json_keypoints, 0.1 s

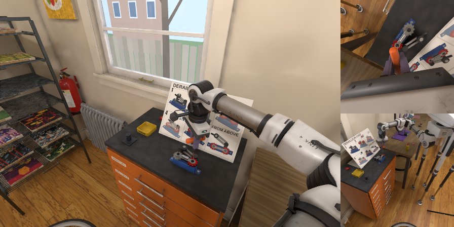R 694 -169 158, 1 0 -100, 99 16 1, 15. Base. Head -8 33. Camera 258 -12 594, 83 -12 -55, -14 -99 0
{"arm": {"points": [692.7, -169.6, 277.9, 676.3, -172.0, 157.7, 711.0, -166.5, 158.0]}, "base": [0.0, 0.0, 0.000], "head": [-0.138, 0.577]}

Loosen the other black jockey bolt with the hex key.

{"arm": {"points": [693.3, -169.4, 279.7, 685.1, -165.4, 159.6, 703.9, -172.8, 159.8]}, "base": [-0.1, 0.0, 0.000]}
